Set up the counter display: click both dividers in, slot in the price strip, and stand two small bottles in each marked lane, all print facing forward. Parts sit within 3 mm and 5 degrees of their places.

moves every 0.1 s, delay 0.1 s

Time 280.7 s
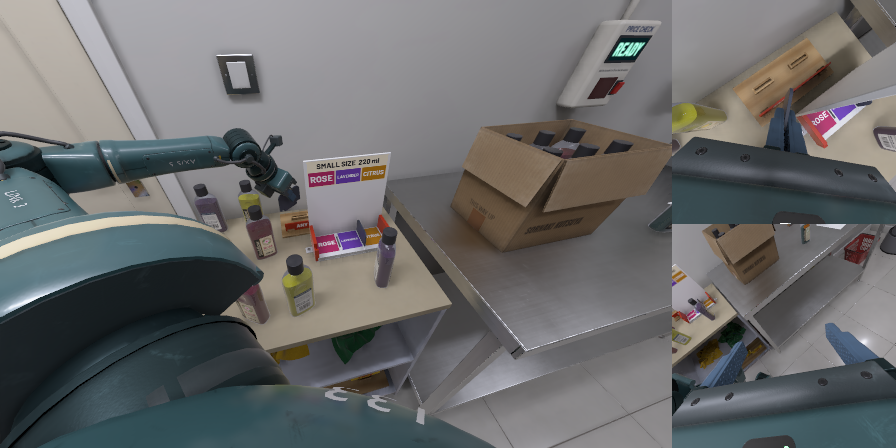C539 R617527187524559577594504467110e555543116 L464587385527584548585503448003e392533310 E542539

L518508469499482499500
L520511479499482499500
L524516489499481499500
L527519497500482500500
L529522504500482500500
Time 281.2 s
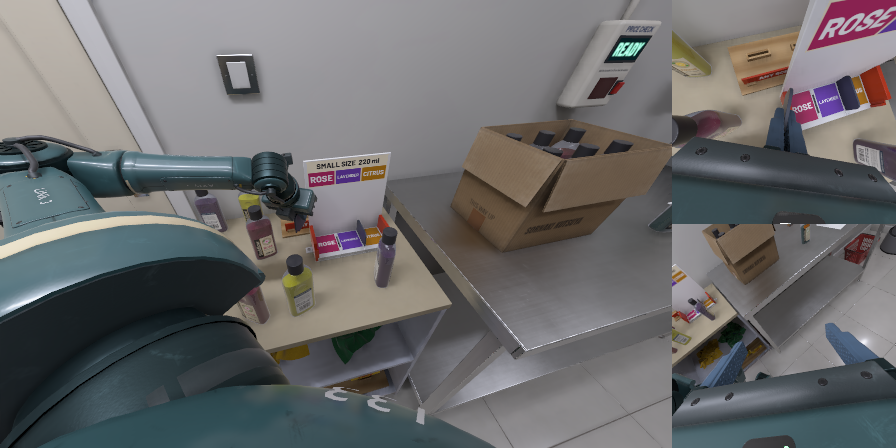C539 R617527187524559577594504467110e555543116 L476594370509584554599501483003e401539323 E542539

L530525508500482499500
L531526511500482499500e545525531
L532526513500482499500e547522527
L529522514500485499500
L523519511500488499500
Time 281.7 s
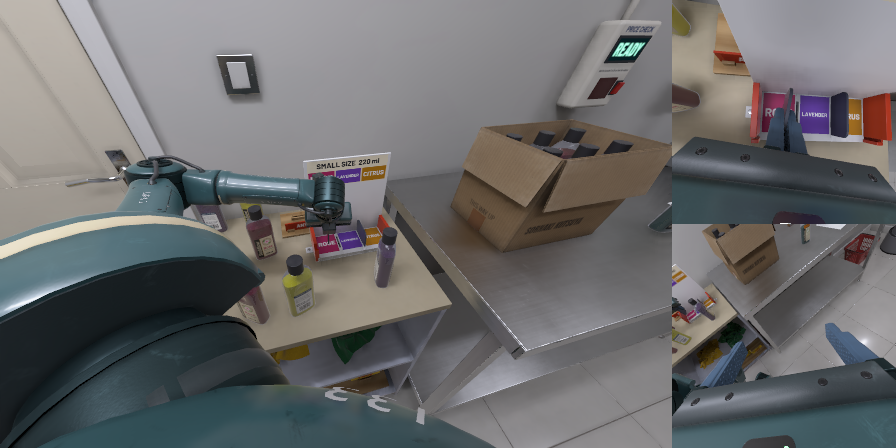C539 R617527187524559577594504467110e555543116 L492606375493584554599500514003e421551337 E542539

L512511506
L504503502501498500500
hold
hold
L498506504
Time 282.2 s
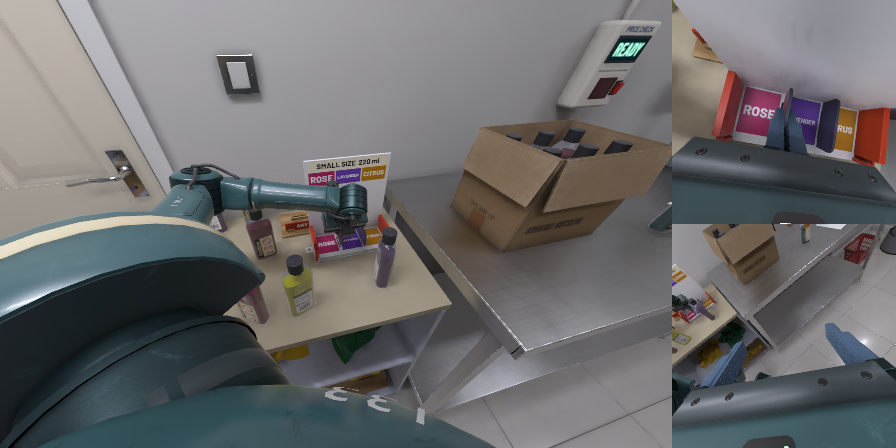C539 R617527187524559577594504467110e555543116 L498611378487584553597499525003e431556341 E542539

L497511507
L498511506
L500509502
L500509500
L500510500
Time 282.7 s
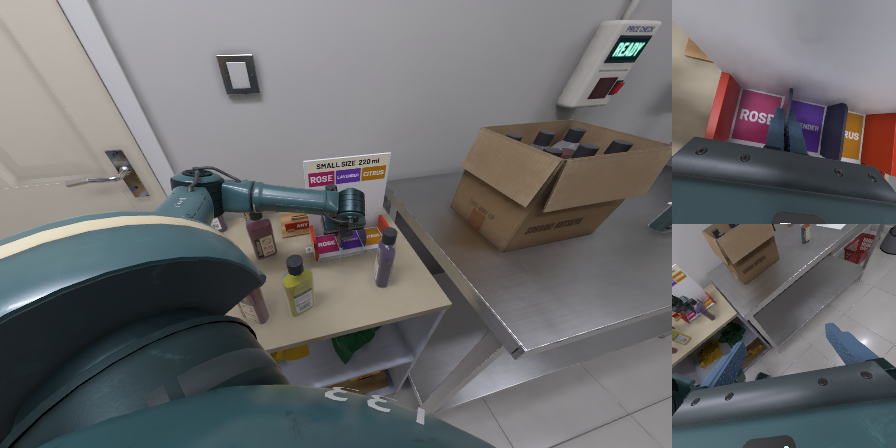C539 R617527187524559577594504467110e555543116 L497616380487584553597499525003e431557340 E542539

L500512500
L499512499
L499513499
hold
hold
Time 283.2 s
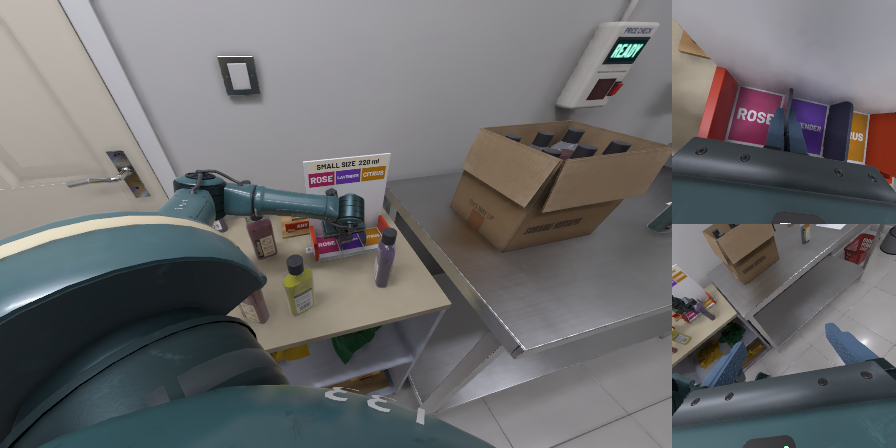C539 R617527187524559577594504467110e555543117 L497618381487583554597498525004e431558341 E542539

L499505499
L499500499498500500500
L499498499
hold
hold
L499499500
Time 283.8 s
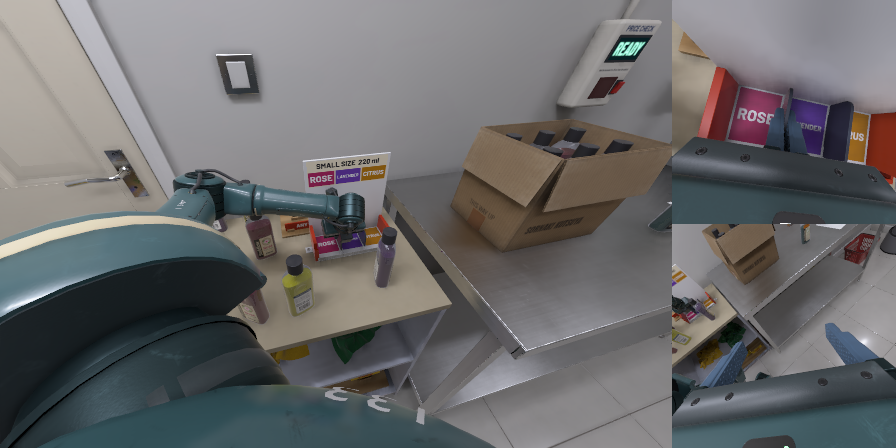C539 R617527187524559577594504467110e555543116 L497618380487583554597499525003e431558340 E542539

L499500500499500500513
hold
hold
hold
hold
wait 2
